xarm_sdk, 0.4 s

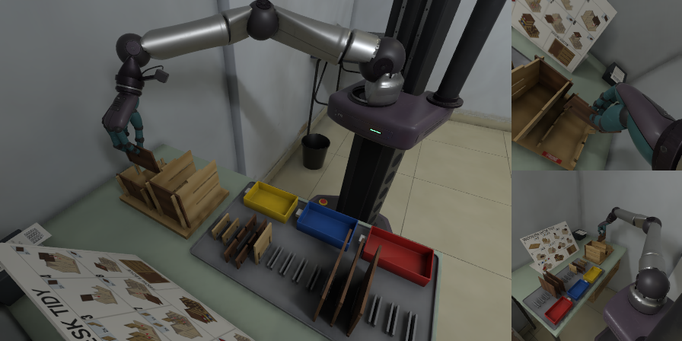R 696 -276 181, -5 0 -100, 91 41 -5, 0, tips 15 40 124, 21 56 125, 4 55 124, -10 40 66, -21 39 60. Base. Camera 767 361 558, -44 -61 -66, -79 61 -5
arm.set_servo_cartesian([695.6, -276.3, 180.8, -177.4, -0.9, 114.4])
arm.set_gripper_position(1)
arm.move_thumb(15.4, 40.5, 124.3)
arm.move_index(20.9, 56.1, 125.0)
arm.move_middle(3.8, 55.1, 123.7)
arm.move_ring(-9.7, 40.3, 66.0)
arm.move_little(-20.8, 38.7, 59.7)
base.move(0.0, 0.0, 0.0)

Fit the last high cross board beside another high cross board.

arm.set_servo_cartesian([696.8, -275.2, 169.3, -178.0, -0.6, 114.4])
arm.set_gripper_position(0)
arm.move_thumb(16.3, 53.6, 119.5)
arm.move_index(20.7, 50.2, 122.8)
arm.move_middle(4.3, 49.3, 120.8)
arm.move_ring(-9.8, 40.6, 66.0)
arm.move_little(-21.3, 38.7, 59.7)
